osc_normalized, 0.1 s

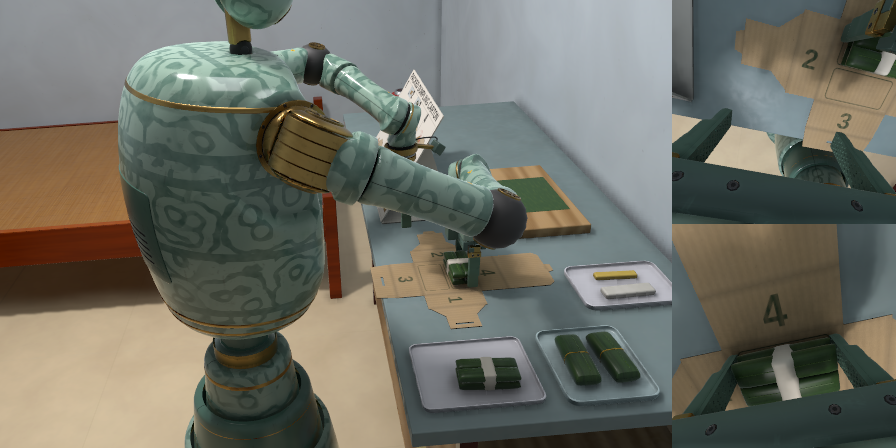R 467 -106 818, -1 0 -100, -43 -90 0, 97. L 412 51 907, -1 -2 -100, -43 -90 2, 110. Base. Camera -337 -1071 1575, 41 79 -46, 87 -49 -6

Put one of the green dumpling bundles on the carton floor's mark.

[0.000, 0.000, 0.000, 0.000, 0.000, 0.000, -1.00, 0.000, 0.000, 0.000, 0.000, 0.000, 0.000, -1.00, 0.000, 0.000, 0.000]
